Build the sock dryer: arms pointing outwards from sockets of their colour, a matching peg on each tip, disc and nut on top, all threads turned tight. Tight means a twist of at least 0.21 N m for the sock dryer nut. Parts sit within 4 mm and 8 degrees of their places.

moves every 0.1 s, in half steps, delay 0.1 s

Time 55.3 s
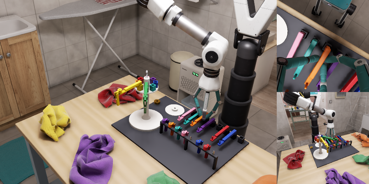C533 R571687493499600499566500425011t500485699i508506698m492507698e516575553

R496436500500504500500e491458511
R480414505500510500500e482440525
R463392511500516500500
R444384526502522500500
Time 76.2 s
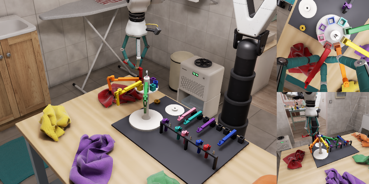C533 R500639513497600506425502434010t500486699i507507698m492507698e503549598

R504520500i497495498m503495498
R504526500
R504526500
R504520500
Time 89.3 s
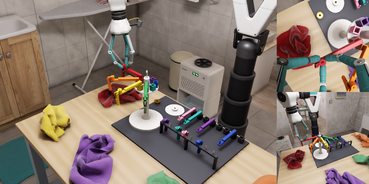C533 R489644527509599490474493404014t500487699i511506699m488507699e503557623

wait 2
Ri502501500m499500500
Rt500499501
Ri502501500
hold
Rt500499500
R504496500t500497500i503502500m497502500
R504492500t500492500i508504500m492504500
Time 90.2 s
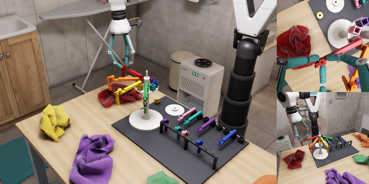C533 R489645527509599490474493404019t500484700i513508699m487508699e503557623

R504484500t500489500i510506500m490506500
R504472500i510506500
R508462499
R529456490i502501500
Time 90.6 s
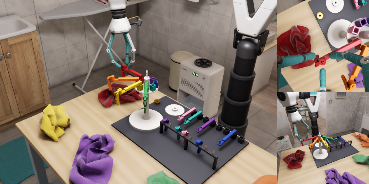C533 R489642528509599490474493404042t500473700i524514699m477514699e503557624

R557460482i499500500e502480498
R596482481
R623506485
R637534492
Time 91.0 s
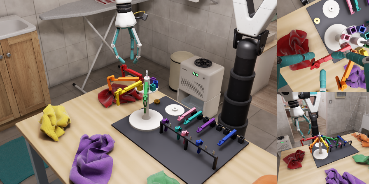C533 R496637525509599490474492404043t500472700i524514699m476514699e503554623

R637554498
R633570497500494500500e493524483
R627578493500484502500e492524465
R621586485500462506500e490528443
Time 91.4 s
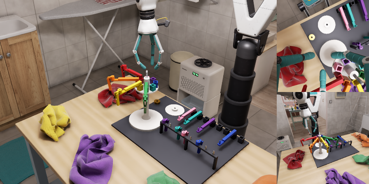C533 R519645524508599490475493404043t500472700i524514699m476514699e503556620

R616592476501440508500e490536419
R611594466501422510500e493540395
R607598458503412512500e499540374
R602596447503410512500
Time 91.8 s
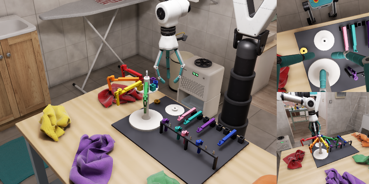C533 R538661521506600494505493400043t500472700i524514699m476514699e501562606

R594592441505414510500
R578580441505428508500
R562564448504444506500
R545546457502464504500
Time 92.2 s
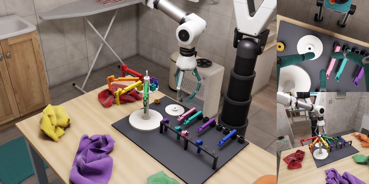C533 R554677512502600499553498415043t500472700i524514699m476514699e504569581

R532534468500480502500
R520520479
hold
hold
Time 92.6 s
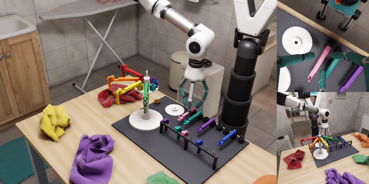C533 R560684505500600500566500425043t500472700i524514699m476514699e508574570

hold
R502510500t500503500i499499500m502499500
R502522500500498500500t500508500i494496500m507496500e502512496
R502530500t500512500i491494500m510494500e502514496
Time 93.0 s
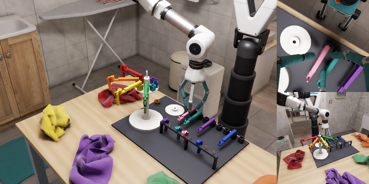C533 R560686505500600500566500425038t500476700i522513699m478513699e508575570

R502528500t500511500i491494500m510494500
R502518500t500505500i492495500m504498500
Rt500503500i497498500m503498500
hold
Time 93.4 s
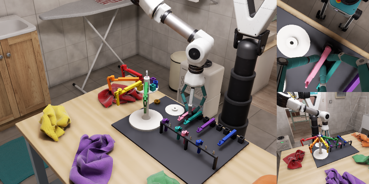C533 R560690505500600500567500425018t500485700i513508699m487508699e508576569

Rt500506498i496497498m507496498
Rt500508497i493495497m508495497
R504498500t500508497i492495497m508494497
R504494500498500502500t500508498i494495498m505494498
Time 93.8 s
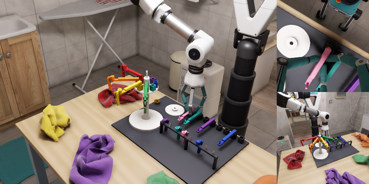C533 R560690505500600500567500425013t500487699i510507698m491508699e508577569

R504490500t500507498i496495498
R504486500i498495499
R504482500
R502476500500502502500
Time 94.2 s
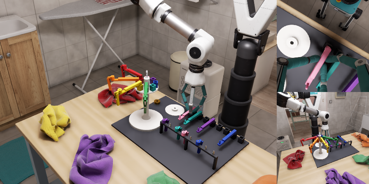C533 R560688505499600499567500426012t500486699i510507698m491507699e508576569

R500468502m503493498
R492454503500508502500
R481440507500520500500
R465422514500548498500e480452551
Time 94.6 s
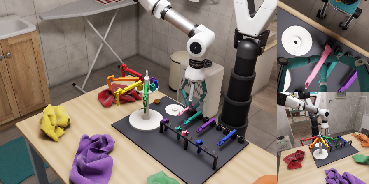C533 R559682506499600499563500422012t500486699i509507698m491507699e507572571

R450408521502574498500
R444400522502594498500i499494499m502493499
R444400524502606500500
R444406522504610500500e487454565
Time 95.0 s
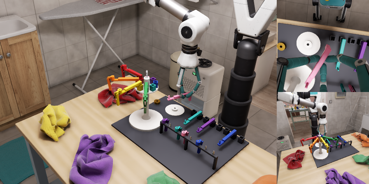C533 R551668509499600500526500404012t500486699i510507698m491507699e504565580

R446410520504612500500e492456558
R447414518504612500500e494456556
R447416518504612502500e496458554
R443420518504612502500e498462552
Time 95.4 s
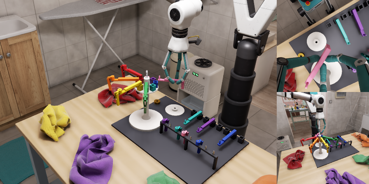C533 R541653512500600502461501408012t500486699i510506698m491506699e502558590

R439424518504612502500e501464548
R429428517504612502500e500470550
R421436516504610504500e501474548
R415452514504602504500e501482540
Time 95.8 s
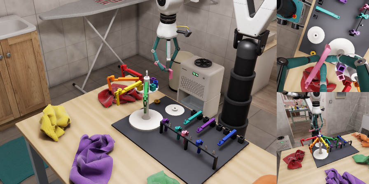C533 R527639516501600503409502459012t500486699i510506698m491506699e502550600

R413470512504590504500e502488528
R425490509504568502500
R441502506504544502500
R466504502502522502500
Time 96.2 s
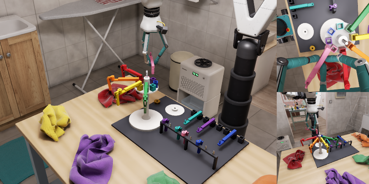C533 R515636518502600505400502499012t500486699i510506698m491506699e503549604

hold
R498500500
hold
hold
R504508500500502500500
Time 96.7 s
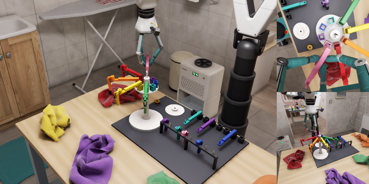C533 R511637518501600505400501506012t500486699i510506698m491506699e502549604

R502516500
R502522502
R502520500
R502520500i500495499m501493498
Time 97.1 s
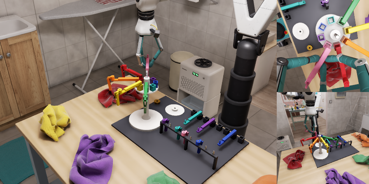C533 R511639518502600505400501507012t500486699i510506698m491506699e502550604

R504520500
R504524500
R504526500
R504520500
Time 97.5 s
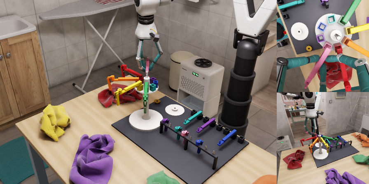C533 R511643518502600505400501507012t500486699i510506698m491506699e502552604

hold
hold
hold
R502496500t500507498i500496499m501495499
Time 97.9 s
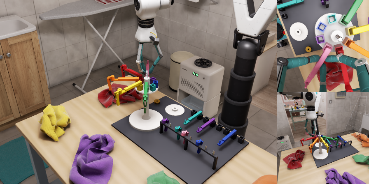C533 R511646518502600505400501507012t500486699i510506698m490506699e502554603

R502492502t500502500i500499500m500498500
R504486504t500499500i501500500m499500500
R504480506t500499500i501501500m499501500
R505470510t500499499i502501500m498501500
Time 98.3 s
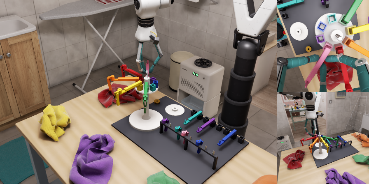C533 R511644519502600505400501507015t500484700i510507698m490507699e502553604

R509460513500502500500t500498500i503501500m497501500
R534452498500504500500t500494500i505503500m493503500e504476502
R562454478500506502500t500490500i510505501m489505500e506470476
R584472442500510502500t500492500m491505500e507476436
